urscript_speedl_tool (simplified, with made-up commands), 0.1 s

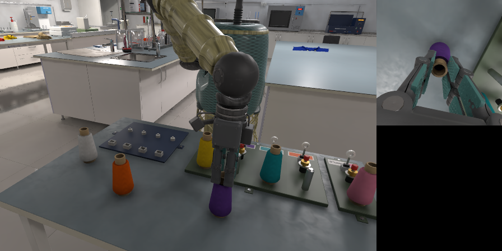R 93 332 445, 0 100 0, 34 0 94, 24. Camera 455, 1 43 90, 100 -3 0

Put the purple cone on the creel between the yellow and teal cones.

speedl(in_tool([-0.002, 0.014, -0.080, 0.00, 0.00, 0.00]), a=5)
rq_move(219)
